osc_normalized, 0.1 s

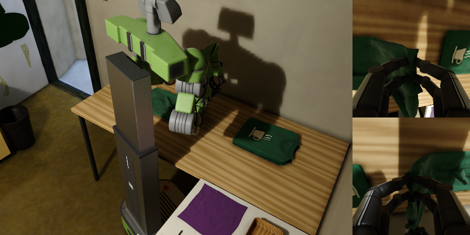R 338 14 226, 10 14 -98, -35 93 10, 1, tips 18 -9 143, 18 7 143, -18 10 144, -18 -8 143. L 526 90 225, 6 -18 -98, 33 -92 19, 3, tips 18 9 143, 18 -9 143, -18 -7 143, -18 10 143. Base. Camera -617 -1066 1305, 45 63 -64, 81 -58 0

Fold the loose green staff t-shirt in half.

[0.001, -0.007, 0.000, 0.000, 0.000, 0.000, 1.00, 0.000, 0.000, 0.000, 0.000, 0.000, 0.000, 0.000, 0.000, 0.000, 0.000, 0.000, 0.000, 0.001, -0.007, 0.000, 0.000, 0.000, 0.000, 1.00, 0.000, 0.000, 0.000, 0.000, 0.000, 0.000, 0.000, 0.000, 0.000, 0.000, 0.000, 0.000, -0.010, 0.024, 0.000]
